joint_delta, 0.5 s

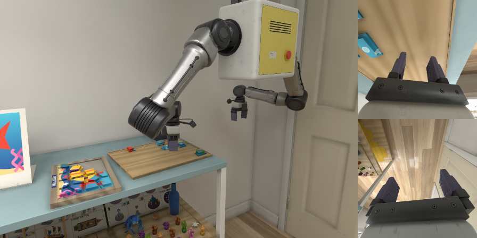R joints -8 38 -7 118 37 -101 22, 338 -356 940, 0 0 -100, 0 -100 0, 94. L joints -7 51 -37 131 32 -89 -68, 244 267 922, 0 1 -100, -86 51 0, 49. Torso joints 520. Base. Camera -565 893 1287, 75 -62 -23, -64 -77 -2

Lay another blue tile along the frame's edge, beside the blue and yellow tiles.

R500499499499499502500500 L597402262532389418195500 T501 B500500500
